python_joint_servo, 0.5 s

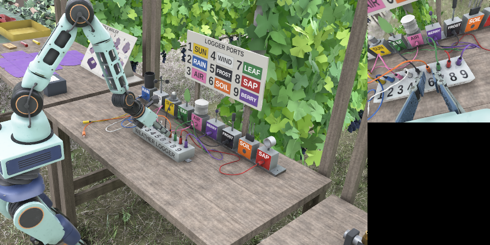R joints 25 28 -3 135 -42 -31 18, 526 -154 85, 71 0 -71, 0 -100 0, 23. Torso joints 367. Base. Camera -453 -1362 922, 60 66 -45, 76 -65 5
arm.servo_j([0.438, 0.481, -0.046, 2.352, -0.731, -0.544, 0.319])
arm.gripper.move(0.023)
torso.move(0.367)
base.move(0.000, 0.000, 0.000)

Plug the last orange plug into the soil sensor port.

arm.servo_j([0.297, 0.183, 0.056, 2.444, -0.775, -0.060, 0.374])
arm.gripper.move(0.028)
